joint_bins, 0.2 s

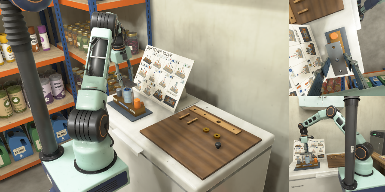R joints -40 39 15 74 -16 65 -32, 445 443 183, 11 0 -99, -99 0 -11, 54. Torso joints 379. Base. Camera -235 -722 784, 50 73 -46, 81 -59 -7

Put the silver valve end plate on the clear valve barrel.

128 129 128 131 127 124 129 81 128 128 128 128
